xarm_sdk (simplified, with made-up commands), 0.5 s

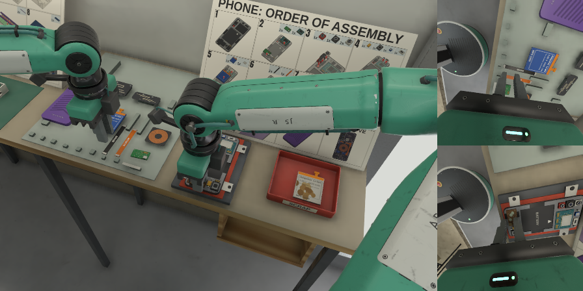R 473 -158 30, 0 0 -100, 95 -30 0, 15. L 572 54 56, 0 0 -100, 98 -22 0, 17. Camera 97 -178 594, 64 -2 -77, 2 -100 5
right.set_servo_cartesian([473.1, -157.6, 30.0, 180.0, -0.2, 72.7])
right.set_gripper_position(119)
left.set_servo_cartesian([572.2, 54.1, 55.5, -179.9, 0.1, 77.3])
left.set_gripper_position(130)

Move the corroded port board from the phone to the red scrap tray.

right.set_servo_cartesian([473.2, -158.3, 28.8, 179.9, -0.2, 72.7])
right.set_gripper_position(3)
left.set_servo_cartesian([572.2, 54.0, 55.6, -179.9, 0.2, 77.4])
